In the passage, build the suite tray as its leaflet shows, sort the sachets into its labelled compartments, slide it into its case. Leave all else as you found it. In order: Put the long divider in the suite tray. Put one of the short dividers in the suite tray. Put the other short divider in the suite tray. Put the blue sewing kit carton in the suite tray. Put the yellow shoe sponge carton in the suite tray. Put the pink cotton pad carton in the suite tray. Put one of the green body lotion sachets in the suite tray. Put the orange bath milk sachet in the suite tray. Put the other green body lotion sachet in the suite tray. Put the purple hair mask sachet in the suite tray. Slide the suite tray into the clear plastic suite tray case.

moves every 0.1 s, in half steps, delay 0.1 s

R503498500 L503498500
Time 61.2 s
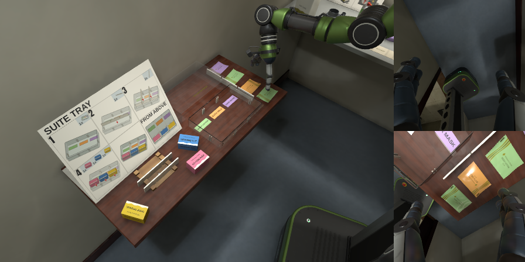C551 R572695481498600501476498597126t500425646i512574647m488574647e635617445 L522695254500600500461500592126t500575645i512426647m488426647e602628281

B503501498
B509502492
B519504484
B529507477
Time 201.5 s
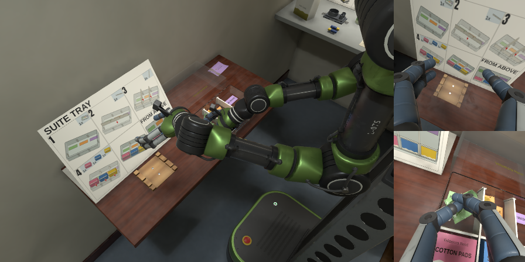C551 R516708427446568549538469587000t500502642i512496644m488514649e636639420 L470668385429564529537500593082t500550645i512451646m488451647e588639336

hold
hold
R503500500
hold
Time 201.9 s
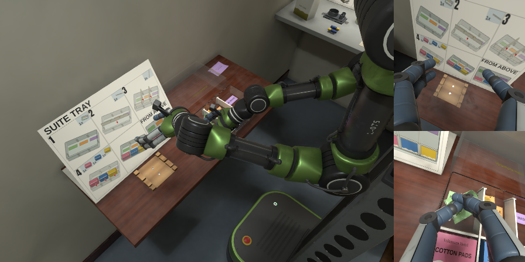C551 R516708427446568549538469587000t500502642i512496644m488514649e636639420 L470668385429564529537500593082t500550645i512451646m488451647e588639336

hold
hold
hold
hold
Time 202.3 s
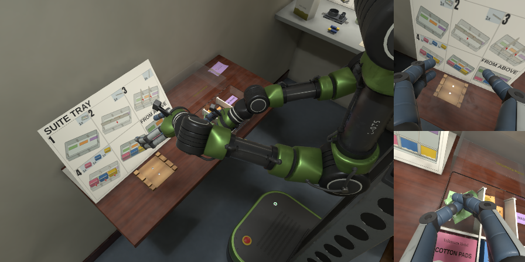C551 R516709427446568549538469587000t500502642i512496644m488514649e636639420 L470668385429564529537500593082t500550645i512451646m488451647e588639336

hold
hold
hold
hold
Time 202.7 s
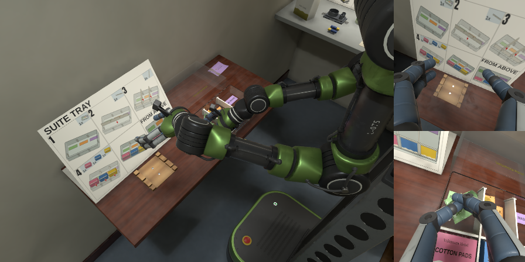C551 R516709427446568549538469587000t500502642i512496644m488514649e636639420 L470668385429564529537500593082t500550645i512451646m488451647e588639336

hold
hold
hold
hold
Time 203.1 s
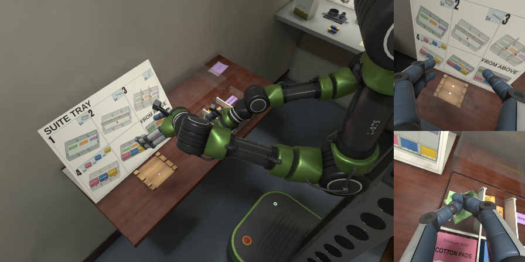C551 R516709427446568549538469587000t500502642i512496644m488514649e636639420 L470668385429564529537500593082t500550645i512451646m488451647e588639336

hold
hold
hold
hold
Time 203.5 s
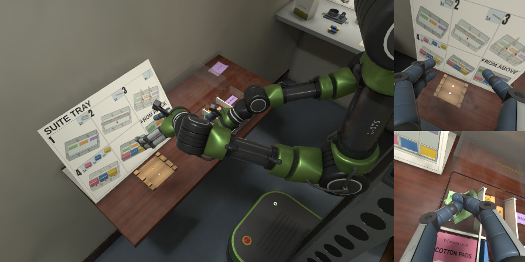C551 R516709427446568549538469587000t500502642i512496644m488514649e636639420 L470668385429564529537500593082t500550645i512451646m488451647e588639336

hold
hold
hold
hold
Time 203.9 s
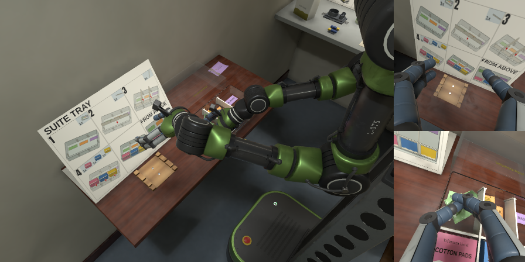C551 R516709427446568549538469587000t500502642i512496644m488514649e636639420 L470668385429564529537500593082t500550645i512451646m488451647e588639336

hold
hold
hold
hold
